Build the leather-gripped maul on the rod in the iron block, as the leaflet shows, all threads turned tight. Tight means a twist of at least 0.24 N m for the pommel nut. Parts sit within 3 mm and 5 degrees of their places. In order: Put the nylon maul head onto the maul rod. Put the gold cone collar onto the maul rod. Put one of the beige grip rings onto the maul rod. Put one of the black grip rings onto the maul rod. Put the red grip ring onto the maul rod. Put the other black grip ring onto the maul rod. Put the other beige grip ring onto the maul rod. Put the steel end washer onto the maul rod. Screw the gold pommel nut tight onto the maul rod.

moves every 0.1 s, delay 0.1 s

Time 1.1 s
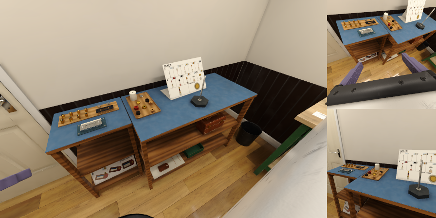C539 R403584284512561578593466512110e431614187 E469540

hold
B503500496
B509498487
B519496474
B529494461
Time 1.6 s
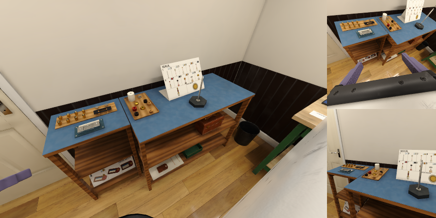C539 R403584284512561578593466512110e431614186 E469540

B537493449
B543491439
B549489432
B552488428
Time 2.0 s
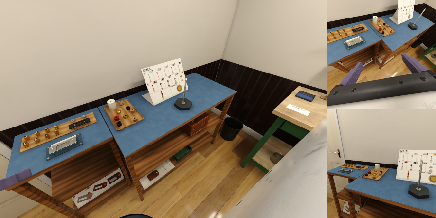C539 R403584284512561578593466512110e432614183 E469540

B554487425
B553487425
B551488428
B547489433
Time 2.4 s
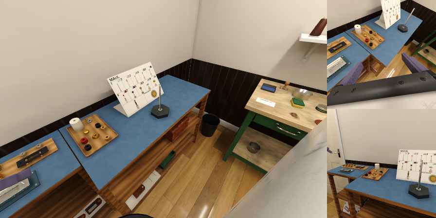C539 R403584284512561578593466512110e432614182 E469540

B542491441
B535492451
B527494462
B518496475
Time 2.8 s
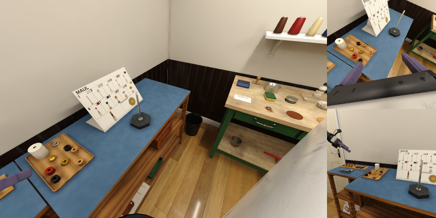C540 R403584284512561578593466512110e432614184 E469540

B509499488
hold
hold
hold
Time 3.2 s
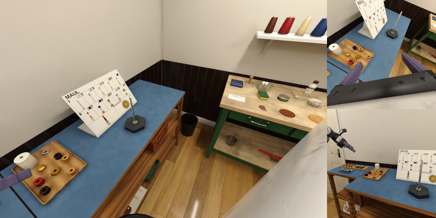C539 R403584284512561578593466512110e431614187 E469540

hold
hold
hold
hold
E514501
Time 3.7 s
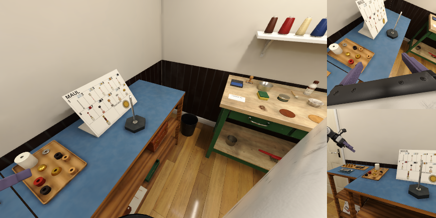C539 R403584284512561578593466512110e431614187 E469540

E541504
E576508
E607511
E624513
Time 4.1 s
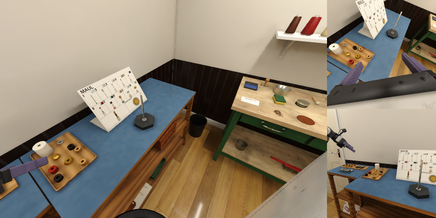C540 R411584296523561576594466500110e426614197 E477540

E623512
E605511
E571507
hold
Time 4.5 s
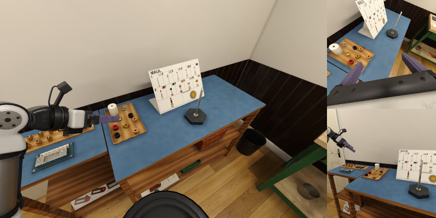C543 R455583332557561556582466454110e420613238 E506543

hold
hold
hold
hold
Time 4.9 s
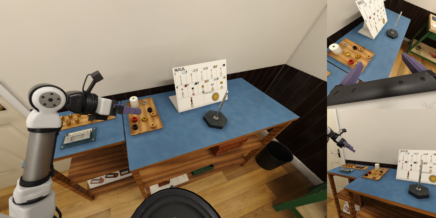C544 R469582337563561548575466444110e422613249 E513544

hold
R500502505500496502461
R501505511501491503500
R501507516501487505500
R501509520501485506500
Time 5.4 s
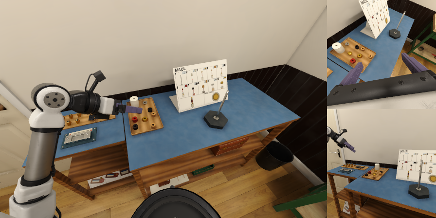C544 R469583340559562552579468448104e421612249 E513544

R501509521501483506500
R501509521502483506500
R501509521502483507500
R500509521502483507500
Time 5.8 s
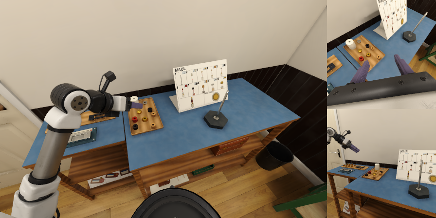C544 R469587348540566564592476468071e420610249 E513544

R500509520502482507500
R500508520501482507500
R500508520501483507500
R500508519502483507500
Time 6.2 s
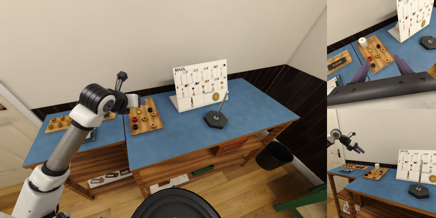C544 R469591357516567572599486492071e419604254 E513544

R500508518502484506500
R500507516502485506500
R500505514501487505500
R500504511501489504500
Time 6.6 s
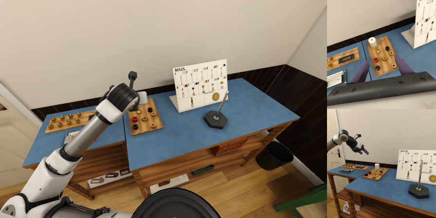C544 R469594365492566575599495514071e418598263 E513544

R500503508501492503500
R500503506501494502500
hold
R500501502500499501500
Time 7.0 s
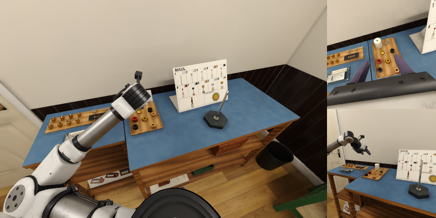C544 R469596368480564574596499527071e419595271 E513544

hold
hold
hold
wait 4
R496507510500499500500
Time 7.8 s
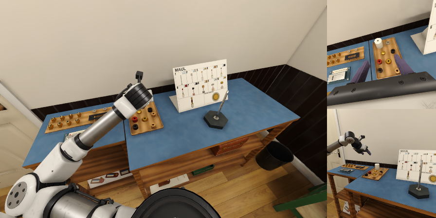C544 R469596369479564574596500528071e420595271 E513544

R491515522
R487523534
R484526540501500500500
R483528542502499500500
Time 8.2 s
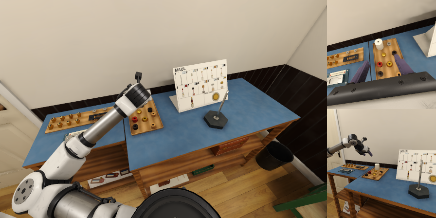C544 R466602377478564573596500529071e421597274 E513544

R483529543
R483529544502499501500
R483529544
R483528543
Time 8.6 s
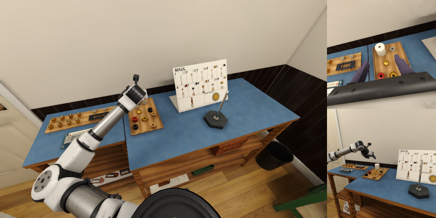C544 R459614395477563574595500530071e424603280 E513544

R483527542501499500500
R485524537
R488521531502499500500
R490516525
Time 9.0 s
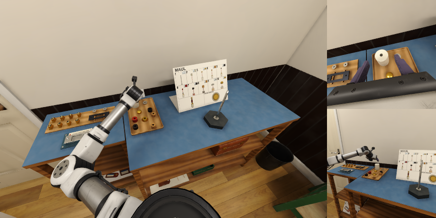C544 R452625412476562574595500531071e429606288 E513544

R493513519
R495507512
R497504507
hold
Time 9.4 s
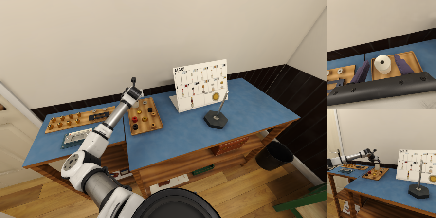C544 R448631421475561575595500531071e433607292 E513544

R500501501
hold
hold
hold
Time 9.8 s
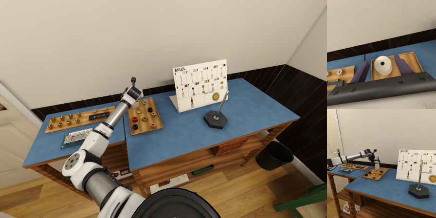C544 R448631421475561575595500531071e433608293 E513544

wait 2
R498509505
R496517508e503502503
R497522508500500501500
R497520505501500501500
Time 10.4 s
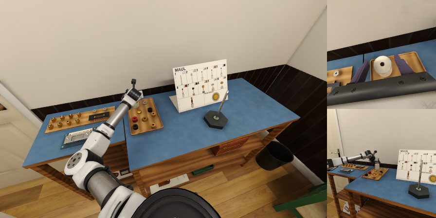C544 R447636424475561575595500531071e434608294 E513544

R499519503
R499516501
R500512500
R500507500
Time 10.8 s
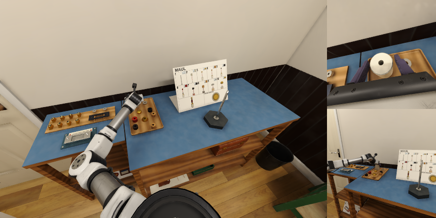C544 R447644425475560576595500531071e436612294 E513544

R500503500
hold
R500500500500500500460
R500500500500500500460
R500500500500500500460
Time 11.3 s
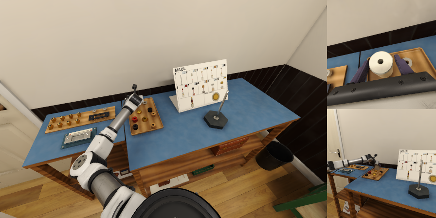C544 R446645425475560576595501531071e436613294 E513544

hold
R500500500500500500460
R500500500500500500490
R500500500500500500490
R500500500500500500490
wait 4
R500486500
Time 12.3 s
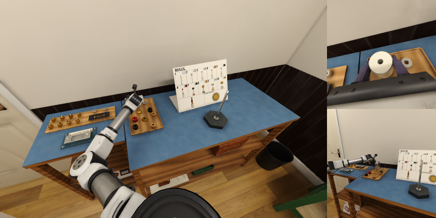C544 R446645425475560576595501531057e436613294 E513544

R503472499500501500500
R514464496500503500500
R527465493500505500500
R540469490500508500500
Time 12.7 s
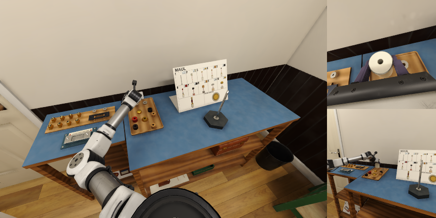C544 R449636424476560576596500529057e434609294 E513544

R548473488500510500500e497488503
R551477487500511500500e499489505
R552477487500511500500e501490507
R552477487500511500500e503490509
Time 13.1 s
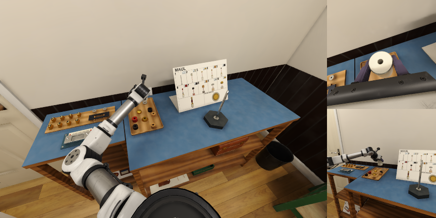C544 R468624419486560579599501517057e433604295 E513544

R552477487500511500500e504489511
R552477487500511500500e505489512
R552477487500511499500e507488514
R552476487500510500500
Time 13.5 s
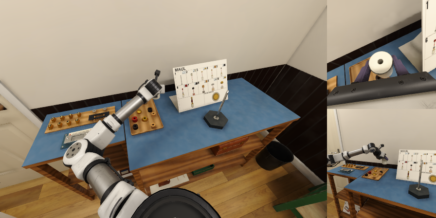C544 R490614414499561580600501501057e435600300 E513544

R552477487500510500500
R552477487500511500500
R551477486500511500500
R551477486500511500500
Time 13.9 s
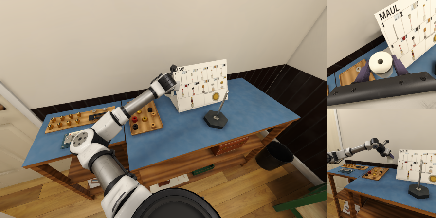C544 R512605409511561579599501486057e439594307 E513544

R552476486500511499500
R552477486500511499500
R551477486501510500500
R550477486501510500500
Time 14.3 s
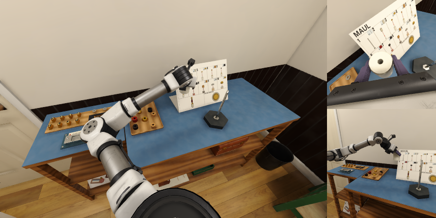C544 R534595403524561576596500470057e446589315 E513544

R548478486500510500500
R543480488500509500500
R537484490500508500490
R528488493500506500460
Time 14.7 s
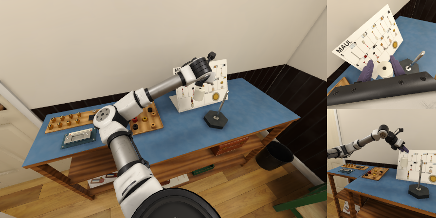C544 R554586398534560572590501457047e456582323 E513544

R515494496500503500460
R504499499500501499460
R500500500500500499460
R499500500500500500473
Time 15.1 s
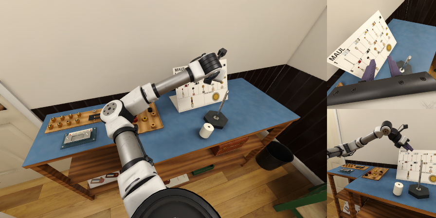C544 R562583396538560570588500452027e460580326 E513544

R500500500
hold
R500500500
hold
